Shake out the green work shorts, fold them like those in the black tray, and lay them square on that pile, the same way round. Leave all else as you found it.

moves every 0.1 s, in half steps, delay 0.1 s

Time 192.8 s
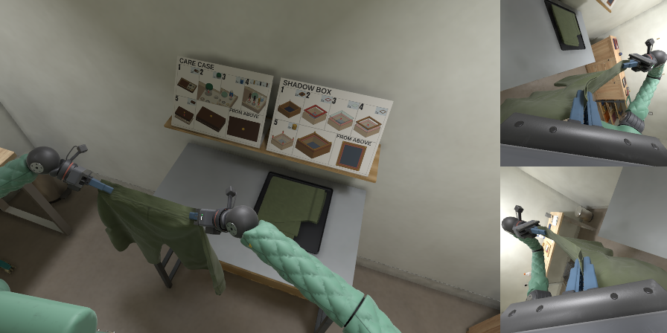C550 R459717381427555541568566532003e586689267 L390717405583555487534434434004e235741382

R502542496e500548506 L498542498e504550506
R504544496e500550506 L498542498e504552504
R502544496e500548506 L496542500e504550504
R502540496e500546506 L496538498e504550506
R502534496e500544506 L496532498e508548508
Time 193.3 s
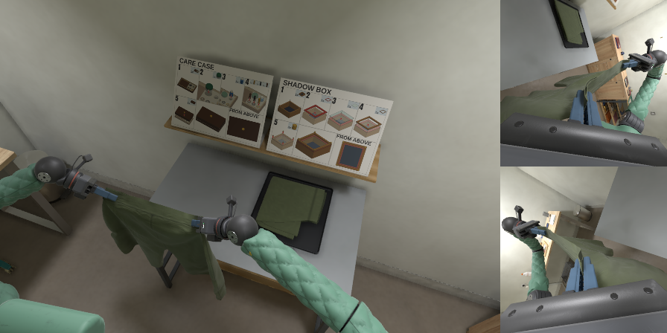C550 R459729381427555541568566532003e586701267 L390729405583555487534433434004e235753382

R502522496e500534506 L498520498e508536510
Le508520510
hold
hold
R502498494
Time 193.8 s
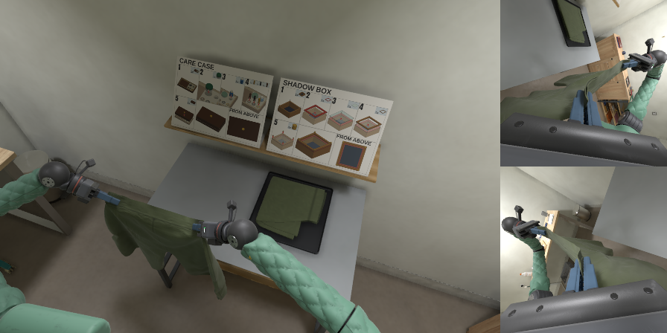C550 R459732381427555541568566532003e586705267 L390732405583555487534434434004e236758383

hold
hold
hold
hold
hold
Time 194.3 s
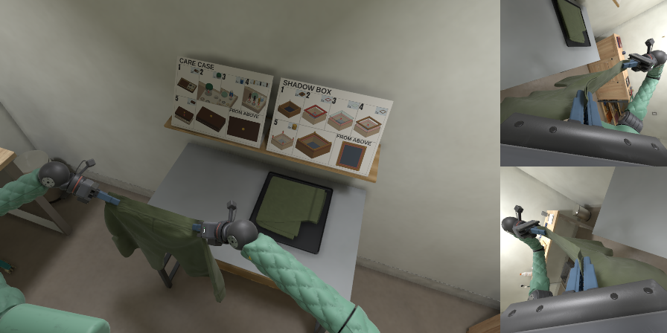C550 R459732381427555541568566532003e586705267 L390732405583555487534434434004e236758383

hold
hold
hold
hold
hold
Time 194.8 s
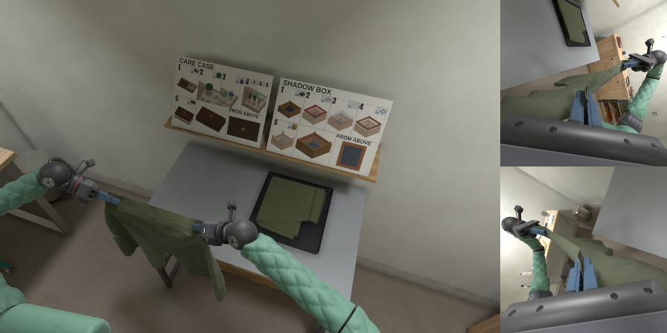C550 R459732381427555541568566532003e586705267 L390732405583555487534434434004e236758383

hold
hold
hold
hold
hold
